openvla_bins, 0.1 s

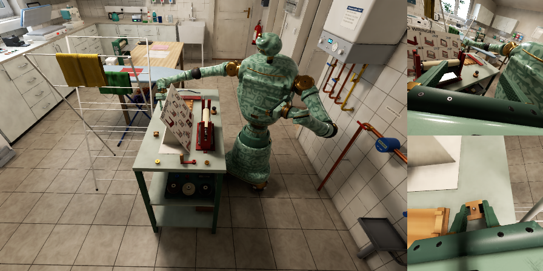R -313 -211 1518, 8 100 -6, -99 7 -14, 31. L 316 -174 1034, -70 -41 58, 71 -51 49, 110. Base. Camera 834, 2 -77 -64

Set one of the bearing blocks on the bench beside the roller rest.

128 128 128 128 128 127 49 128 128 128 128 128 128 255 128 128 128
